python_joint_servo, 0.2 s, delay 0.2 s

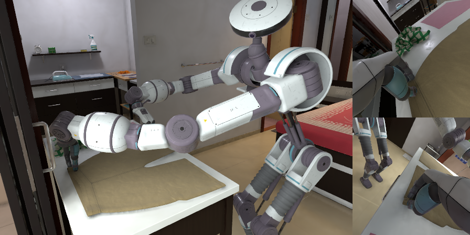R joints 73 65 -51 104 110 -83 -78, 583 -324 879, -1 1 -100, -32 95 1, 3, tips 22 49 150, 29 70 152, 6 74 152. L joints 95 1 -44 39 67 -72 -49, 949 -86 882, 0 1 -100, -32 95 1, 24, tips 22 -36 153, 30 -79 154, 6 -81 154. Torso joints 436. Base. Camera 734 967 1394, -23 -93 -30, -97 25 -3
right.servo_j([1.281, 1.141, -0.895, 1.809, 1.919, -1.451, -1.368])
right.gripper.move(0.003)
right.move_thumb(0.022, 0.049, 0.150)
right.move_index(0.029, 0.070, 0.152)
right.move_middle(0.006, 0.074, 0.152)
left.servo_j([1.656, 0.017, -0.764, 0.679, 1.177, -1.254, -0.854])
left.gripper.move(0.024)
left.move_thumb(0.022, -0.036, 0.153)
left.move_index(0.030, -0.079, 0.154)
left.move_middle(0.006, -0.081, 0.154)
torso.move(0.436)
base.move(0.000, 0.000, 0.000)

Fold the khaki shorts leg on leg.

right.servo_j([1.279, 1.137, -0.898, 1.811, 1.914, -1.448, -1.363])
right.gripper.move(0.018)
right.move_thumb(0.021, 0.039, 0.154)
right.move_index(0.030, 0.076, 0.155)
right.move_middle(0.006, 0.076, 0.155)
left.servo_j([1.649, 0.023, -0.761, 0.685, 1.178, -1.252, -0.858])
left.gripper.move(0.000)
left.move_thumb(0.025, -0.068, 0.142)
left.move_index(0.030, -0.059, 0.147)
left.move_middle(0.006, -0.069, 0.151)
